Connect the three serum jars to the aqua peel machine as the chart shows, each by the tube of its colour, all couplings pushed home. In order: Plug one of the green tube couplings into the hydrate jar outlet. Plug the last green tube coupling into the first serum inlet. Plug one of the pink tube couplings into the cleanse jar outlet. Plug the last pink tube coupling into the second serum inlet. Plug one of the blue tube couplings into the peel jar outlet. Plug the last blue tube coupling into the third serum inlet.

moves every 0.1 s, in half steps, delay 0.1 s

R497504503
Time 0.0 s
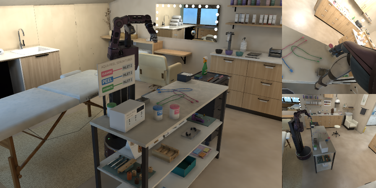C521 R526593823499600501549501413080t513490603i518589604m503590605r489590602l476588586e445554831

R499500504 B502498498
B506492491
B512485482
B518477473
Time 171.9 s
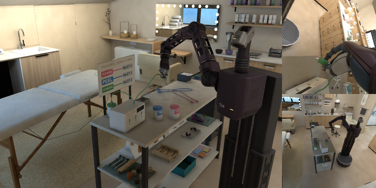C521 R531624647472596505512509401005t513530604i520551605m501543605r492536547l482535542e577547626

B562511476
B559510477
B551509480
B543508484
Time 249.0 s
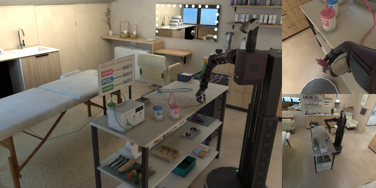C521 R622692707534568435410543498008t511527604i521547606m505547605r492536547l482535542e658629793

R539504490492506478500t503518494i497490497m500491496
R520502494496502489500t503516495i497492497m498493497
R507500497499500496500m498492497
hold
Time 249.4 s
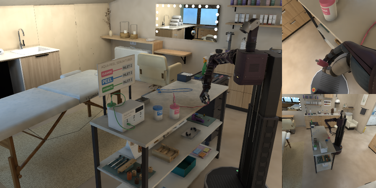C521 R628692706538562431414552499008t511526605i520547606m505547606r492536547l482535542e659629794

Ri499491497
hold
hold
hold
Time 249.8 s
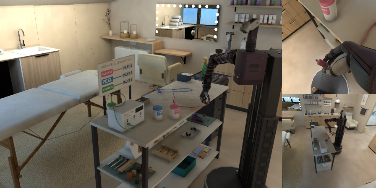C521 R628692706538562431415552499008t511526605i521547606m506547606r492536547l482535542e659629794

R499502496
hold
hold
hold
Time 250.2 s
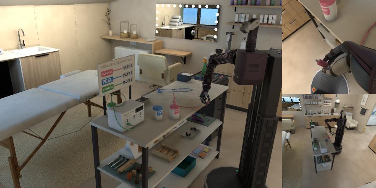C521 R628692706538562431414552499008t511526605i521547606m506547606r492536547l482535542e658630793

B501501500
B503505499
B507511497
B511517495
B515522493
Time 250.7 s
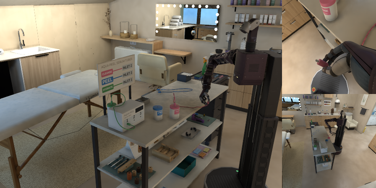C521 R626692704538562431414552499008t511526605i521547606m506547606r492536547l482535542e656630789

R497500495 B518528491
B522533490
B525537489
B528541488
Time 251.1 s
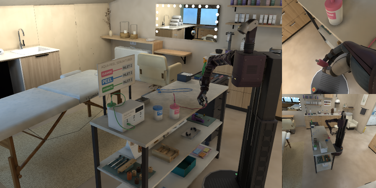C521 R618692693536562430414552502008t511526605i521547606m506547606r492536547l482535542e651630777

B530546486
B533550485
B536553484
B537555483
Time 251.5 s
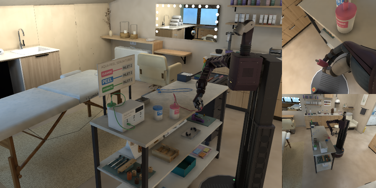C521 R606692676533562429415552505008t511526605i521547606m506547606r492536547l482535542e641630758

B539558482
B540559482
B541561482
R498500498 B541561482
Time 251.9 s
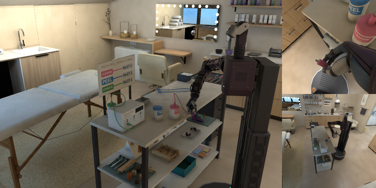C521 R587692653529562427415552510008t511526605i521547606m506547606r492536547l482535542e629630735

B541562482
B540561482
B540559482
B539557482
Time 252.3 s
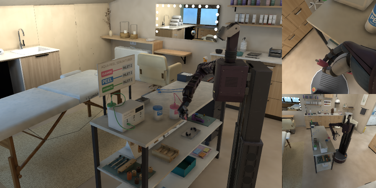C521 R570692635525562426416552514008t511526605i521547606m506547606r492536547l482535542e614630712

B537556483
B535553484
B533549485
B531546486
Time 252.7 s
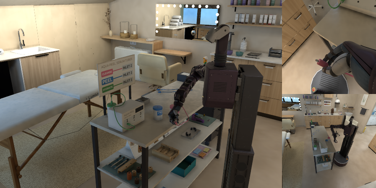C521 R550692616521562424417552519008t511526605i521547606m506547606r492536547l482535542e601629693

B529543487
B526539489
B523534490
B519529491
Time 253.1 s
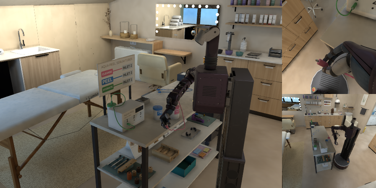C521 R536692604519562424417552522008t511526605i521547606m506547606r492536547l482535542e590629680

B515524493
B512518495
B508512496
B504506498
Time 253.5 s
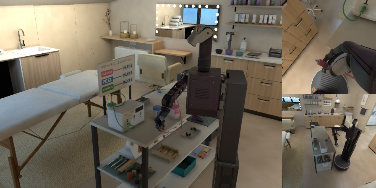C521 R530692598517562423418552524008t511526605i521547606m506547606r492536547l482535542e585629673

hold
hold
hold
hold
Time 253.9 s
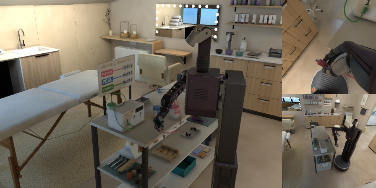C521 R530692598517562423418552524008t511526605i521547606m506547606r492536547l482535542e585629673

hold
R497500503499506494500
R496502511499516487500
R491504525498528479500
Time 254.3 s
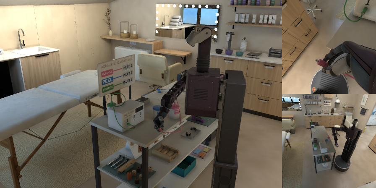C521 R529692599516561422421555527008t511526605i521547606m506547606r492536547l482535542e585629673

R489506532498538471500
R485506540498548463500
R485506542498552461500
R485506544499552459500t503518494i497491496
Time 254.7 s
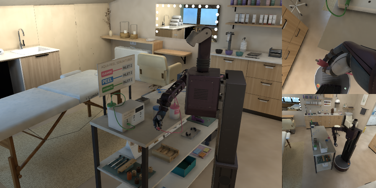C521 R527693607505557418447571546008t511526605i521547606m506547606r492536547l482535542e585628673

R485506544497552458500t503520493i497490496m499491495
R485508542496552460500t504522493i497489496m499490495
R485508542497554465500t504523492m499489494
R485512542499556467500i497488495
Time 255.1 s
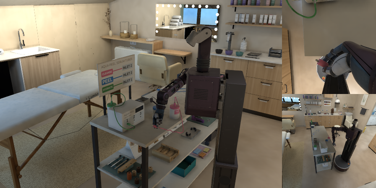C521 R523695616490555417487582556007t511527605i521547606m505546606r492536547l482535542e583627673

R483516541500558471500
R481520541502562474500
R481524539503562476500
R480522537503558478500
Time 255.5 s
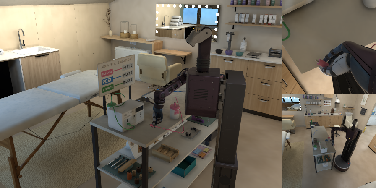C521 R520698624471558424521581554007t511526605i521547606m506546606r492536547l482535542e582629673

R481520533502554482500
R487514524501542486500e490500500
R493510515502530490500t504520493i497490496m499490495
R494504507t503517495i498491497m499492496
